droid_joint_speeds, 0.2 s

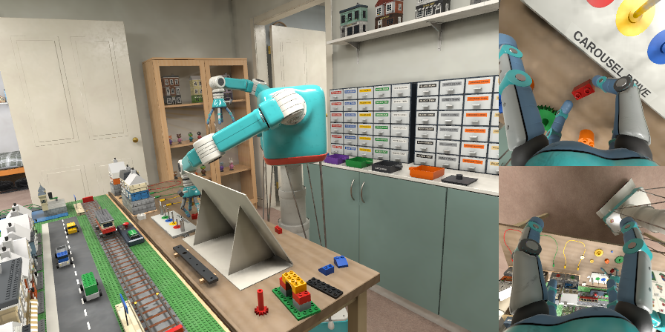R joints 75 101 -55 122 113 -96 -48, 333 -397 1153, 0 1 -100, 0 100 1, 126, tips 0 -73 123, 72 0 123, 0 72 123, -72 0 123. L joints 68 10 -84 60 -107 81 91, 445 53 785, -8 17 -98, 90 44 0, 45, tips 0 29 123, 96 0 109, 0 -30 123, -93 0 111. Torso joints 502. Base. Camera 171 1348 1269, 1 -98 -22, -100 0 -8

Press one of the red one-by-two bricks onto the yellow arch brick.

[0.00, 0.00, 0.00, 0.00, 0.00, 0.00, 0.00, 0.00, 0.000, 0.000, 0.000, 0.000, 0.000, 0.000, 0.000, 0.000, 0.000, 0.000, 0.000, 0.000, -0.04, -0.06, -0.02, -0.12, -0.02, -0.05, -0.05, 0.69, 0.000, 0.001, 0.000, 0.000, 0.000, 0.000, 0.000, -0.003, 0.000, 0.004, 0.000, 0.003, 0.000, 0.000, 0.000, 0.00]
